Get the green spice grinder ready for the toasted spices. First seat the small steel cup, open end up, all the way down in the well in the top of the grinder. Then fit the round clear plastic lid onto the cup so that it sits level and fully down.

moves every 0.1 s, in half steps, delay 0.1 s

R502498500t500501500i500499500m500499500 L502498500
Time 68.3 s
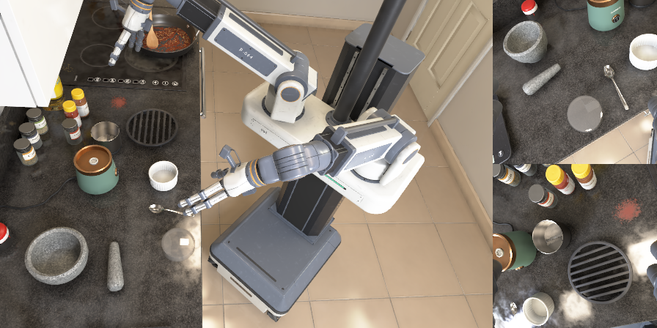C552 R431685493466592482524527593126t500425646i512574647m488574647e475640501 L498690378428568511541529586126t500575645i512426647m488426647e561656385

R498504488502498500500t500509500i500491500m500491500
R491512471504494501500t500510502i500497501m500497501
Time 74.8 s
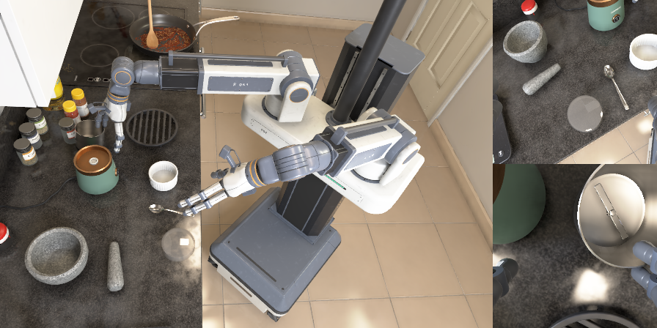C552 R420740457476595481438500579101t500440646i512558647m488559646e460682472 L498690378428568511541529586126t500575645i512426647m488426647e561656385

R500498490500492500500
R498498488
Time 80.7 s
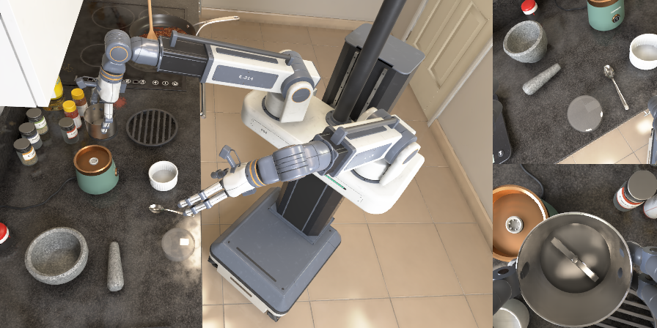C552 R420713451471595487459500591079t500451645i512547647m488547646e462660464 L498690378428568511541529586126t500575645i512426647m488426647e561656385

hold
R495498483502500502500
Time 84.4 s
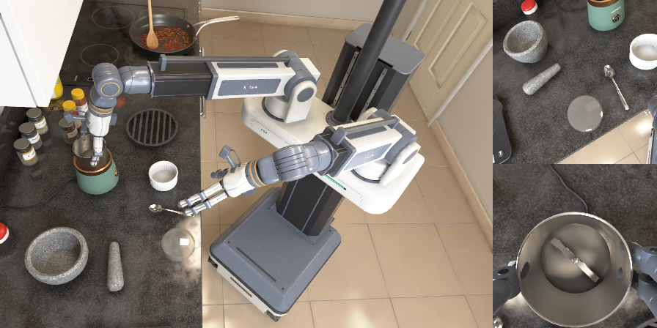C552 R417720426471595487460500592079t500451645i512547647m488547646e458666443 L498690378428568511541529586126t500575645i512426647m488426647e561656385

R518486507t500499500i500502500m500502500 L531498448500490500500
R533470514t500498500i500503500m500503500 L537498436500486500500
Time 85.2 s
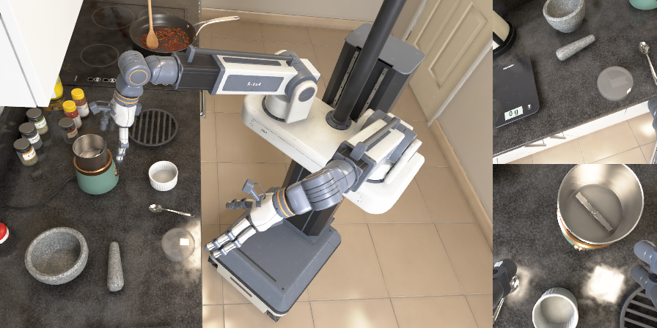C552 R438710424472595485452500587112t500435645i512564647m488564647e479659442 L514689351427568495521529593126t500575645i512426647m488426647e575656372

R575534419500476500500 L557498435500478500500
R573534420500474500500 L556498439500480500500
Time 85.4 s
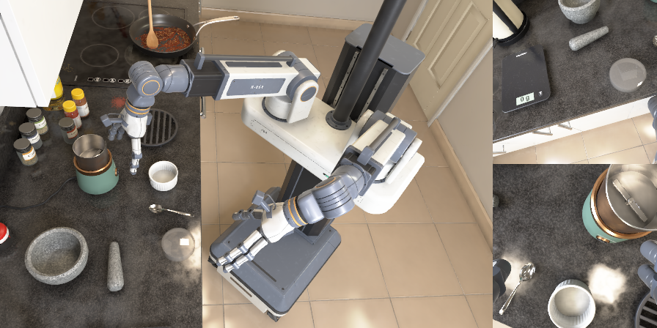C552 R444712417473595483446500584115t500433645i512565647m488566647e482661440 L519689346427568491516529594126t500575645i512426647m488426647e578656370

R575536421500474498500 L557498443500482500500
R574538424500474498500 L554498448500486498500
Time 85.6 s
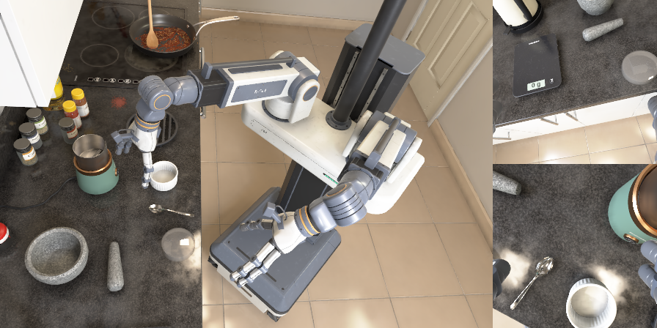C552 R452716409475595481439499579116t500433645i512566647m488566647e488664434 L525689339428568486509529595126t500575645i512426647m488426647e582656367

R574540426500474500500 L544498460498490498500
R577544429500474500500 L532498472498492500500
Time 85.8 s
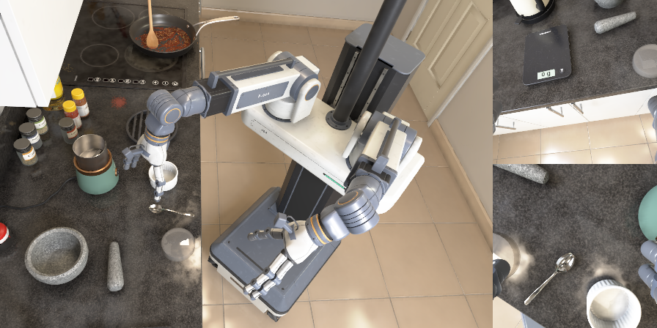C552 R459720401477595479432500573116t500433645i512566647m488566647e493667429 L530690333429568482504529596126t500575645i512426647m488426647e586656365

R577548431500476498500 L518498487
R575550434500478498500
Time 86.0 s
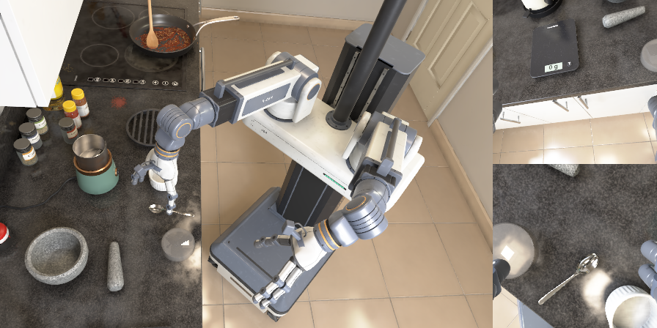C552 R467725393479595477425499566116t500433645i512566647m488566647e498671424 L534690330430568480501530596126t500575645i512426647m488426647e588656363

R573550440500482498500
R568548447498486500500
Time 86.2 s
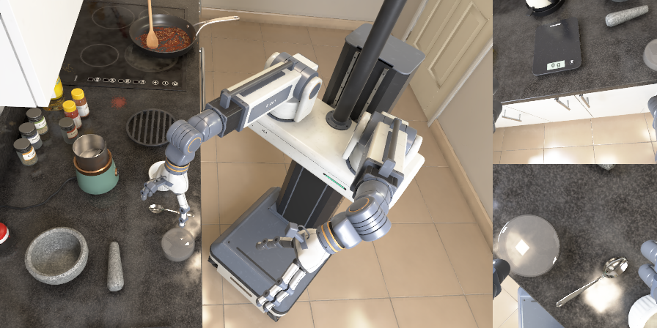C552 R477732384482595476419499559116t500433645i512566647m488566647e506677417 L534690329430568479501530596126t500575645i512426647m488426647e589656363

R556538459498492500500
R540528472
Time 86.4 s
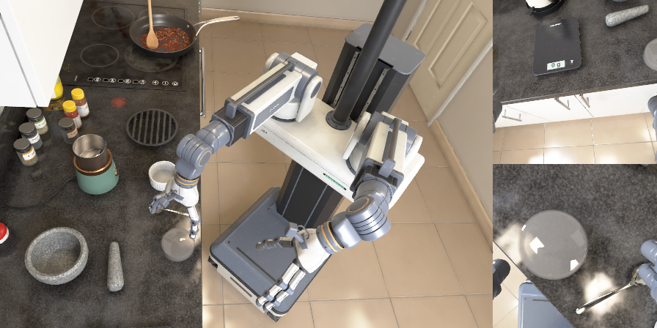C552 R482736380482595475417499556116t500433645i512566647m488566647e508679415 L534690329430568479501530596126t500575645i512426647m488426647e589656363

R520514488
R508504497
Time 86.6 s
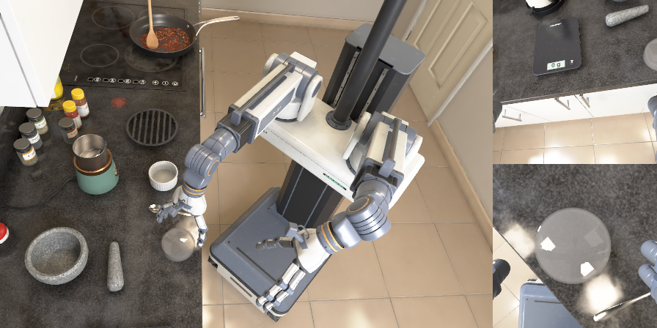C552 R486739377483595475416499555116t500433645i512566647m488566647e512682413 L534690329430568479501530596126t500575645i512426647m488426647e588656363

hold
hold
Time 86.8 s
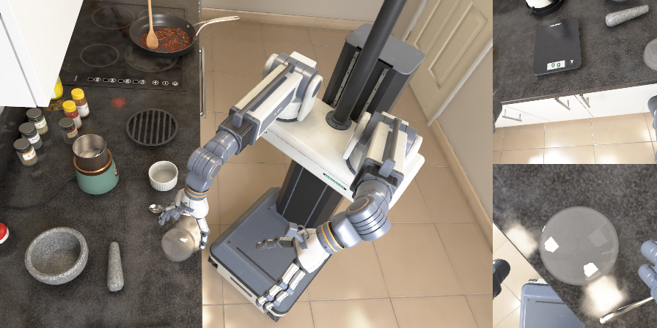C552 R487740376483595475416500555116t500433645i512566647m488566647e512682413 L534690329430568479501530596126t500575645i512426647m488426647e588656363

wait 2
L500496502
R498498502
L503496504
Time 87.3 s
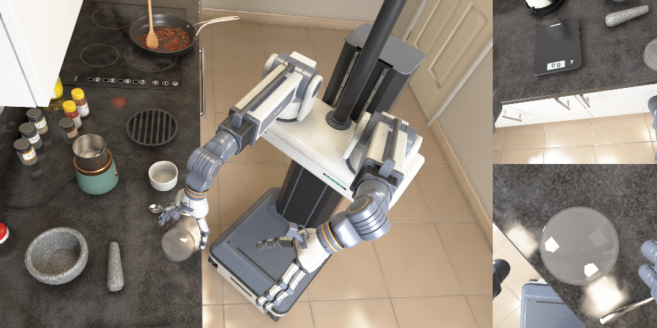C552 R487740376483595474416500555116t500433645i512566647m488566647e512682413 L534689329430568479501530596126t500575645i512426647m488426647e588656363

hold
hold
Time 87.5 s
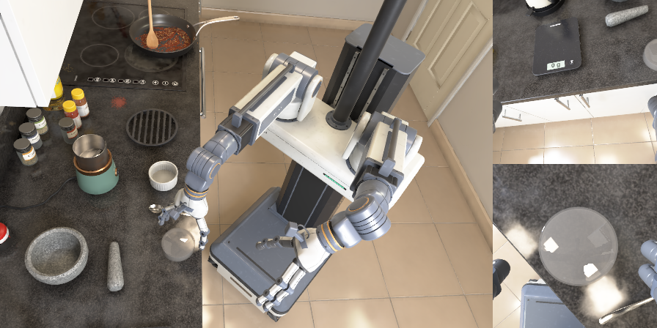C552 R487740376483595474416500555116t500433645i512566647m488566647e512683413 L535689329430568479501530596126t500575645i512426647m488426647e588656363

hold
R495514497t500504501i500499500m500499500
R491530494t500512502i500493501m500493501
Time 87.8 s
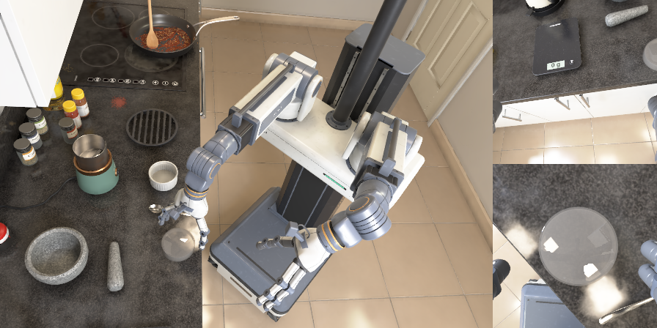C552 R487740376483595474416500555116t500433645i512566647m488566647e512683413 L535689329430568479501530596126t500575645i512426647m488426647e589656363

R488546492500498500500t500504501i500498500m500498500
R491550494t500511502i500492502m500492502
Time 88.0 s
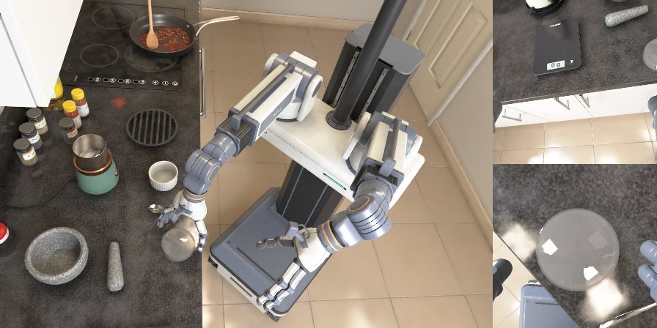C552 R486743376483595474416500555111t500437646i512564647m488565647e511685412 L535689329430568479501530596126t500575645i512426647m488426647e589656363

R495542495t500498500i500499500m500499500
R497528496t500506501i500494501m500493501
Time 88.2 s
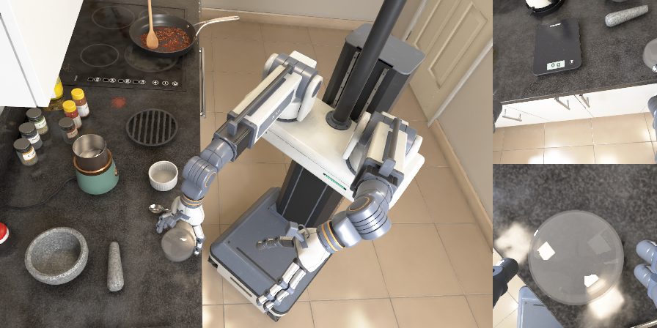C552 R485749375483595474416500554104t500440647i512561648m488562648e510689411 L535689329430568479501530596126t500575645i512426647m488426647e589656363

R500514498t500493498i500504498m500504498
Rt500494498
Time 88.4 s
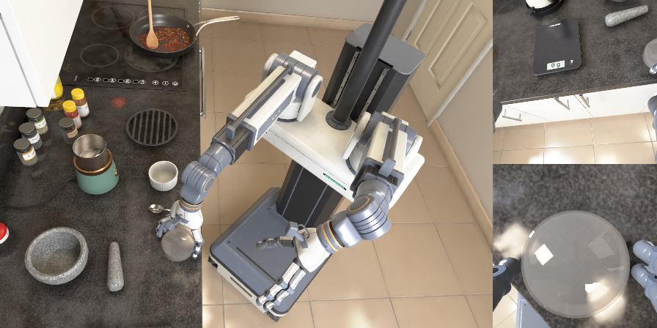C552 R484752374483595474416500554100t500442647i512559648m488559648e509692410 L535689329430568479501530596126t500575645i512426647m488426647e589656363

hold
hold
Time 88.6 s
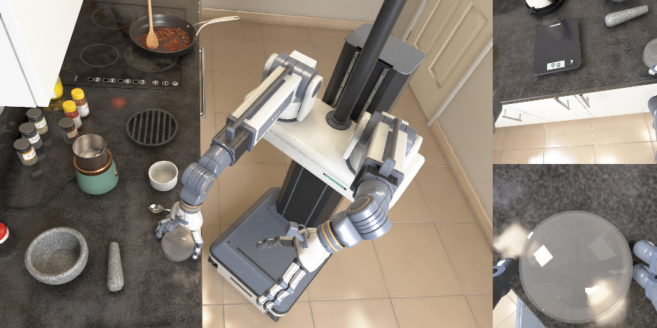C552 R484753374483595474416500554105t500439646i512561647m488561647e509693410 L535689329430568479501530596126t500575645i512426647m488426647e589656363

Ri500501500m500501500
R500500502
R500504502
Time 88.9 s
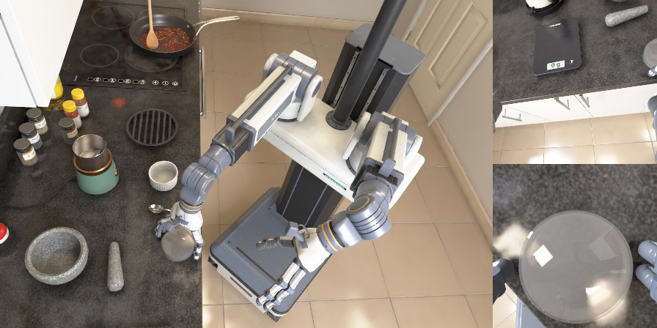C552 R484753374483595474416500554110t500436645i512563646m488563646e509693410 L535689329430568479501530596126t500575645i512426647m488426647e589656363

R500508502
R500498502
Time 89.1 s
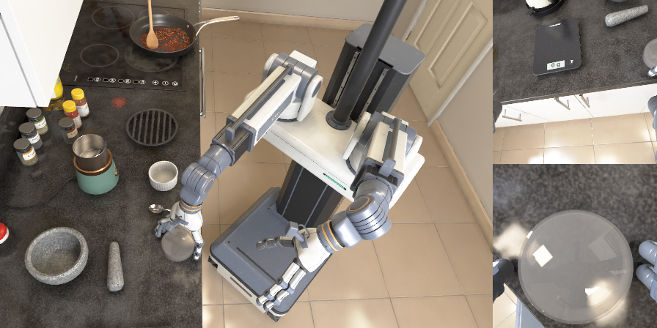C552 R484753374483595474416500554111t500436645i512563647m488564646e509693410 L535689329430568479501530596126t500575645i512426647m488426647e589656363

hold
hold
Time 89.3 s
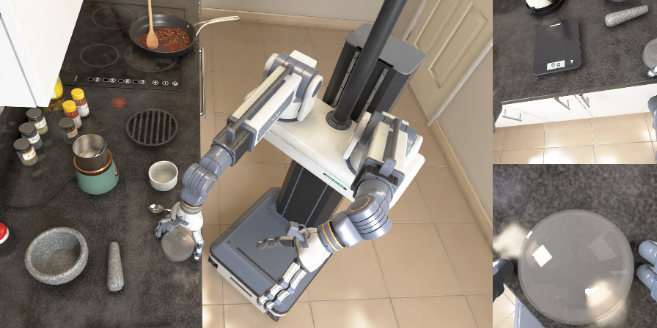C552 R484753374482595475416499554111t500436645i512563647m488564646e510693410 L535689329430568479501530596126t500575645i512426647m488426647e589656363

hold
hold
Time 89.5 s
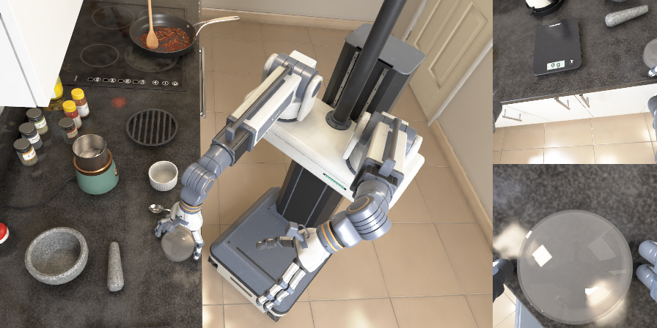C552 R484753374483595474416499554111t500436645i512563647m488564646e509693410 L535689329430568479501530596126t500575645i512426647m488426647e589656363

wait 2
Rt500505500i500496500m500495500
R500496500t500511500i500489500m500488500
Rt500509501i500493501m500492501
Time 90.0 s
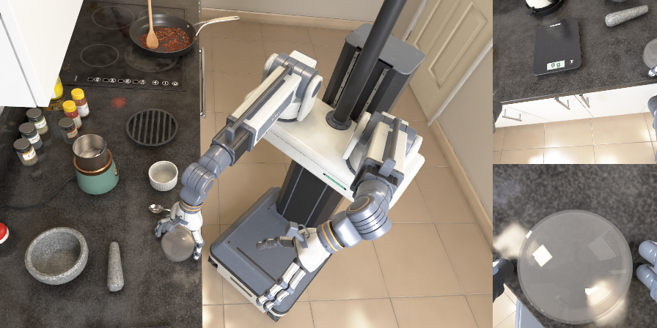C552 R484753374483595474416499554110t500436645i512563647m488563646e509693410 L535689329430568479501530596126t500575645i512426647m488426647e589656363

Rt500521501i500484502m500484502
R502498502t500533497i500475500m500475500
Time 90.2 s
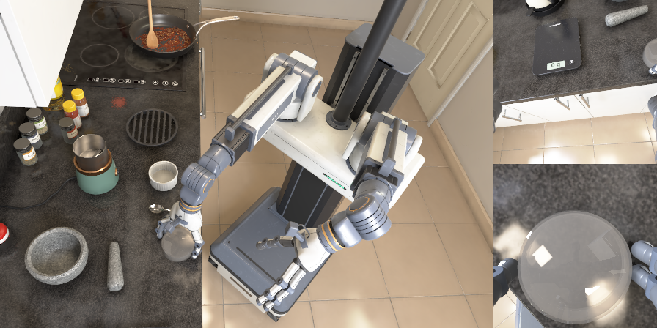C552 R484753374483595474416500554094t500445646i512556647m488556647e509693410 L535689329430568479501530596126t500575645i512426647m488426647e589656363

Rt500535495i500473499m500472499
R500496502i500473498m500471498
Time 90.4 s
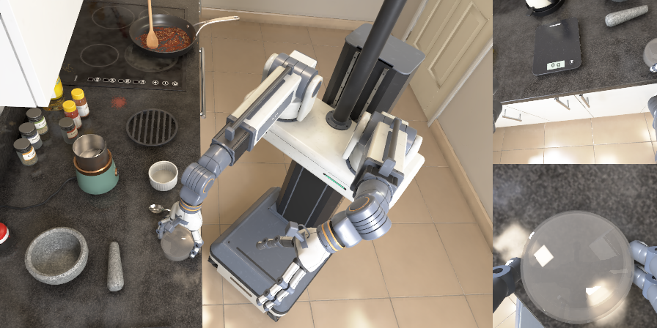C552 R484753374483595474416499554088t500449646i512553648m488554647e509693410 L535689329430568479501530596126t500575645i512426647m488426647e589656363

R497478505t500534494i500471498m500470498
R490454510
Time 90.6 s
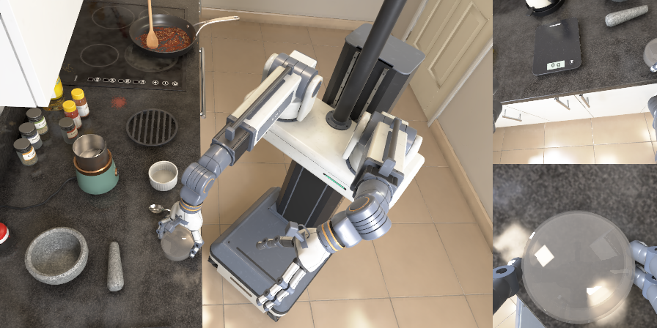C552 R484753374483595474416500554086t500450646i512553648m488554647e509693410 L535689329430568479501530596126t500575645i512426647m488426647e589656363

R477430520500502500500
R461416531500506500500
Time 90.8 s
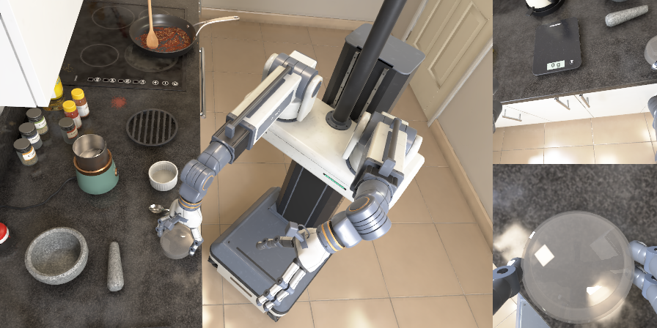C552 R483747375483595474416500554086t500450646i512552647m488554647e508686412 L535689329430568479501530596126t500575645i512426647m488426647e589656363

R443420545500510500500
R431430555500512500500
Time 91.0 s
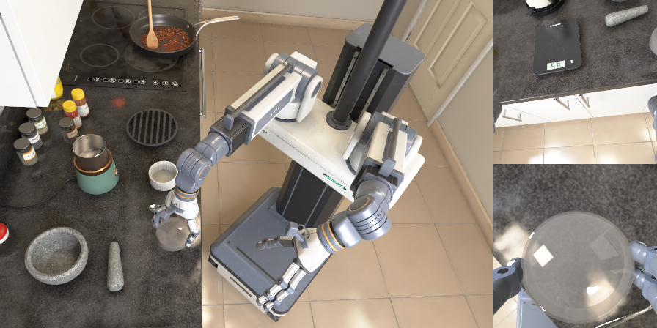C552 R480741378483595474417500556086t500450646i512552647m488554647e506683413 L535689329430568479501530596126t500575645i512426647m488426647e589656363

R424438563500514500500
R422440563500516500500
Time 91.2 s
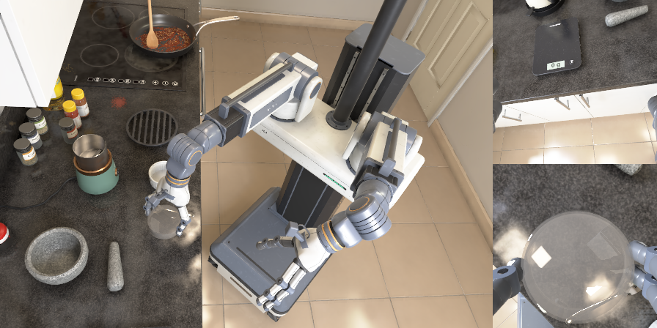C552 R473733383482595475419500559086t500450646i512552647m488554647e501677417 L535689329430568479501530596126t500575645i512426647m488426647e589656363

R422440563500518500500
R424440561500518500500
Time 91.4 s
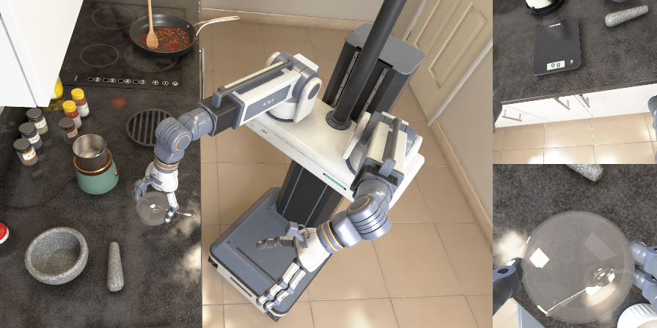C552 R463726391480595476424501564086t500450646i512552647m488554647e491670423 L535689329430568479501530596126t500575645i512426647m488426647e589656363

R424442561500518500500
R422442563500520500500
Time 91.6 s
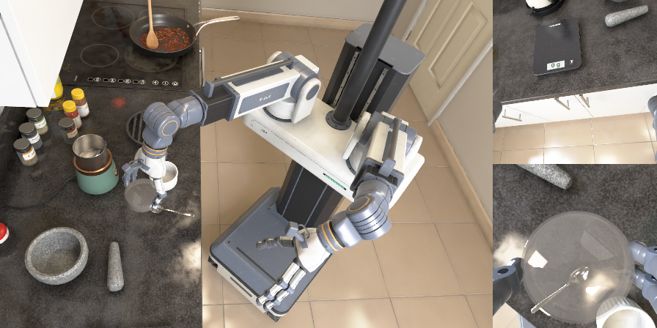C552 R457721396480595477427501568086t500450646i512552647m488554647e488668425 L535689329430568479501530596126t500575645i512426647m488426647e589656363

R420444563500520500500
R420448563500518502500
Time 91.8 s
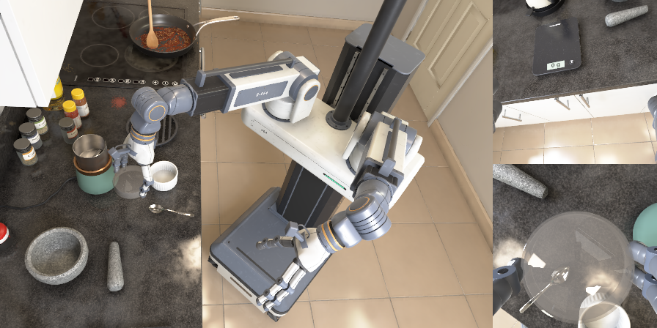C552 R448716402478595478432501573086t500450646i512552647m488554647e482663429 L535689329430568479501530596126t500575645i512426647m488426647e589656363

R418462566502516502500
R415478568502514500500
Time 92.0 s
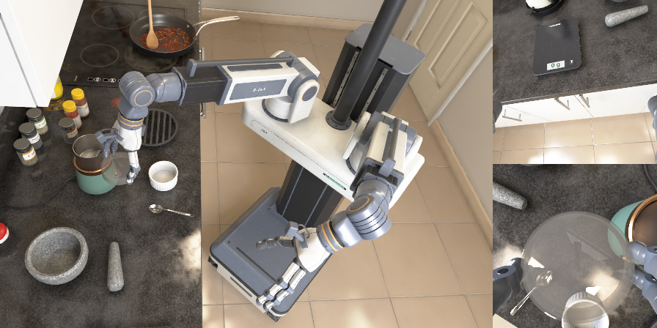C552 R440711409477595479437501577086t500450646i512552647m488554647e475658433 L535689329430568479501530596126t500575645i512426647m488426647e589656363

R417494568500512500500
R422502563500510502500
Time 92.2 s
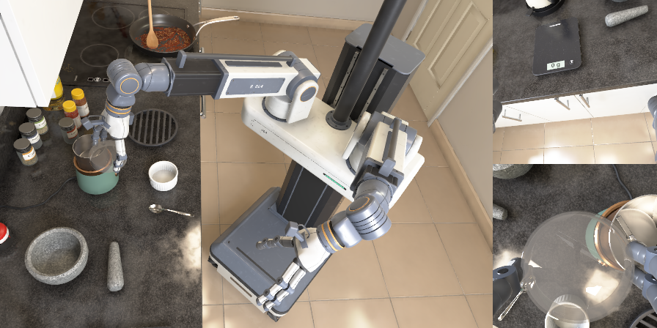C552 R431708415476595481441501580086t500450646i512552647m488554647e468656438 L535689329430568479501530596126t500575645i512426647m488426647e589656363

R440504549500508502500
R458502536
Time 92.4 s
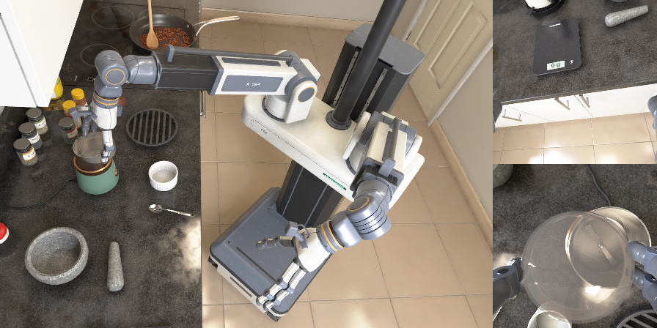C552 R423709422475595482444501583086t500450646i512552647m488554647e460656442 L534689329430568479501530596126t500575645i512426647m488426647e589656363

R479500520
hold
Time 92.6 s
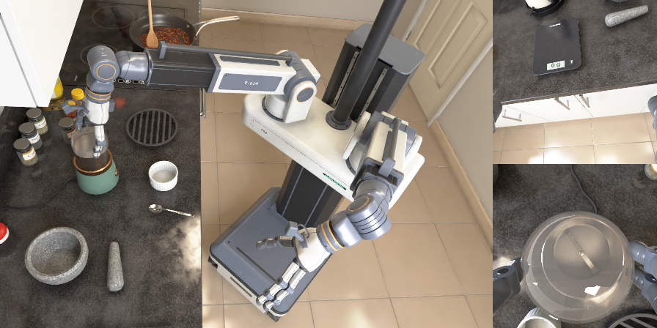C552 R418709426475595482445501584086t500450646i512552647m488554647e456657445 L534689329430568479501530596126t500575645i512426647m488426647e589656363

hold
hold
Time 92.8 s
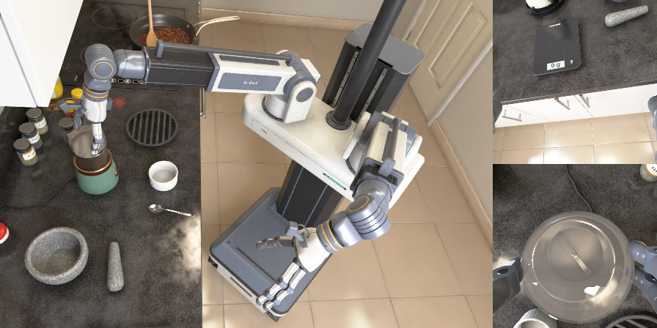C552 R417709427475595482445501584086t500450646i512552647m488554647e455657446 L534689329430568479501530596126t500575645i512426647m488426647e589656363

hold
hold
hold
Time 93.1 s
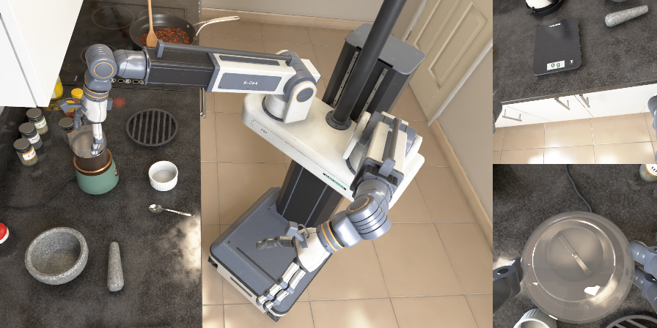C552 R417709427475595483445501584086t500450646i512552647m488554647e455657446 L534689329430568479501530596126t500575645i512426647m488426647e589656363

hold
R504496497
R507496493502500502500
R508496490505498503500
